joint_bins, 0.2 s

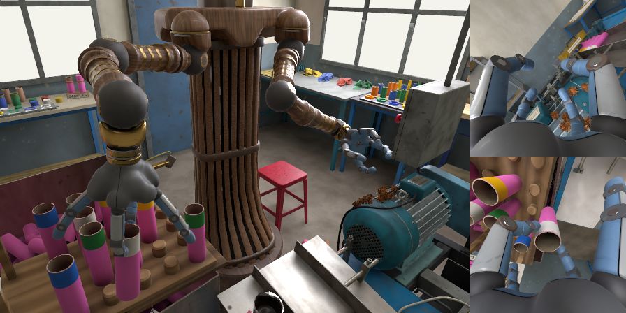R joints 55 100 -99 58 97 -88 23, 782 -644 1157, -1 -12 -99, 93 -36 3, 46, tips 0 -34 178, 130 0 170, 0 32 178, -130 0 169. L joints -43 83 137 133 28 -116 -29, 645 246 1084, 97 -26 0, -26 -97 0, 79, tips 0 50 179, 49 0 179, 0 -49 179, -49 0 179. Torso joints 400. Base. Camera 1321 -666 1598, -80 40 -45, 44 90 1

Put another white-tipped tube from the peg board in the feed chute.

120 131 120 149 118 131 146 41 128 128 128 124 128 131 128 128 128 132 128 131 128 128 129 128 129 128 128 103 128 128 128 128 128 128 128 128 128 128 128 128 129 128 128 128
